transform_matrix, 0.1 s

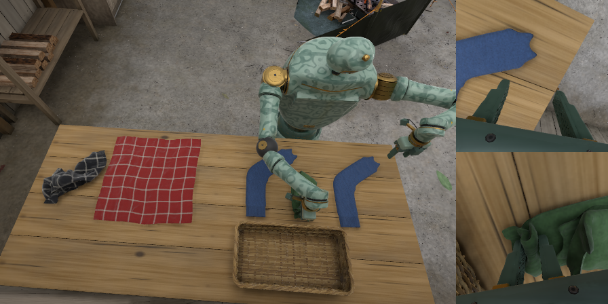R 653 -89 796, -4 0 -100, -100 3 4, 19. L 414 310 922, 1 0 -100, -16 99 0, 60. Base. Camera 982 -398 1900, -48 -2 -88, -7 100 1
right matrix: -0.030 -0.999 -0.044 0.653 -1.000 0.030 -0.002 -0.089 0.003 0.044 -0.999 0.796; gripper: 0.019
left matrix: -0.987 -0.162 0.006 0.414 -0.162 0.987 0.001 0.310 -0.006 0.000 -1.000 0.922; gripper: 0.060
base: 0.000 0.000 0.000

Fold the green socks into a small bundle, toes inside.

right matrix: -0.029 -0.997 -0.066 0.649 -1.000 0.030 -0.008 -0.088 0.010 0.066 -0.998 0.792; gripper: 0.016
left matrix: -0.987 -0.163 0.005 0.414 -0.163 0.987 0.001 0.310 -0.005 0.000 -1.000 0.922
